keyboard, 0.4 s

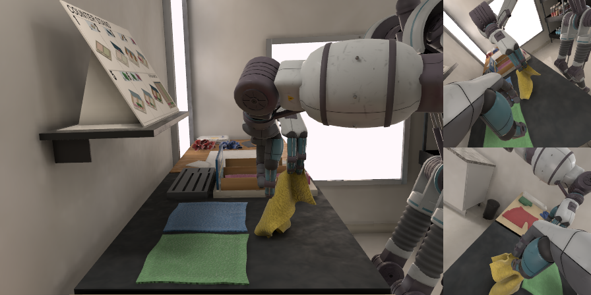R 195 236 946, 0 100 -1, -7 -1 -100, 1, tips 22 48 151, 29 70 154, 6 69 153. L 98 229 767, -1 100 1, -8 0 -100, 51, tips 21 -22 153, 30 -93 155, 6 -94 154. Base. Camera 434, -1 18 98, 100 4 0

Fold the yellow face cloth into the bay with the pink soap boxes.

R> d20 f17 s1 x1 L> x1
